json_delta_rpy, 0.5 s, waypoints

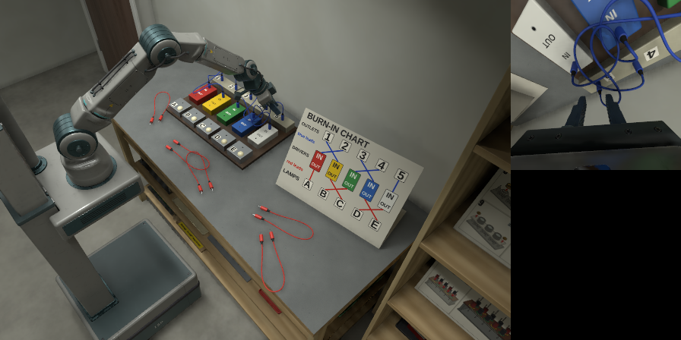R 744 -182 118, 45 -27 -85, 52 85 0, 34. Base. Camera -138 -1042 1164, 44 49 -75, 74 -67 -1

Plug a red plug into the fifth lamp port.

{"arm": {"position": {"x": -81.8, "y": -41.1, "z": 79.0}, "rotation": {"roll": 9.8, "pitch": 15.2, "yaw": -14.4}}}
